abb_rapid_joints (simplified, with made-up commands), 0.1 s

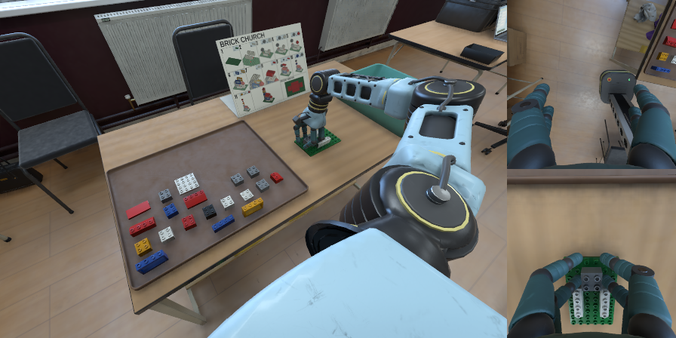R joints 95 89 -112 76 100 -74 -4, 381 -590 37, 1 9 -100, 98 -20 -1, 23, tips 19 -20 131, 19 19 131, -19 21 132, -19 -21 131. L joints 141 71 -115 107 -67 108 -53, 397 338 315, 0 0 -100, 0 -100 0, 112, tips 19 66 131, 19 -66 131, -19 -66 131, -19 66 131. Torso joints 660. Head -44 50. Camera 108 -54 556, 46 -45 -77, -70 -72 0
T_ROB_R: MoveAbsJ [95.5,89.3,-112.3,75.7,99.7,-74.3,-4.1], v10, fine, tool0;
T_ROB_R: g_MoveTo 22.7;
T_ROB_R: Set_thumb [19.0,-19.6,131.0];
T_ROB_R: Set_index [18.6,19.3,131.0];
T_ROB_R: Set_middle [-18.6,21.0,131.6];
T_ROB_R: Set_ring [-18.6,-21.0,131.5];
T_ROB_L: MoveAbsJ [141.2,71.1,-114.5,107.4,-67.5,108.4,-53.5], v10, fine, tool0;
T_ROB_L: g_MoveTo 111.7;
T_ROB_L: Set_thumb [18.6,66.1,131.0];
T_ROB_L: Set_index [18.6,-66.1,131.0];
T_ROB_L: Set_middle [-18.6,-66.1,131.0];
T_ROB_L: Set_ring [-18.6,66.1,131.0];
Set_torso [660.3];
Set_head [-44.1,50.0];

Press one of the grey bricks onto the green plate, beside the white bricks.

T_ROB_R: MoveAbsJ [95.1,89.2,-112.5,75.3,99.9,-73.8,-4.5], v20, fine, tool0;
T_ROB_R: g_MoveTo 23.3;
T_ROB_R: Set_thumb [19.0,-19.7,131.3];
T_ROB_R: Set_index [18.6,19.5,131.5];
T_ROB_R: Set_middle [-18.6,-2.1,122.6];
T_ROB_R: Set_ring [-18.6,1.9,122.6];
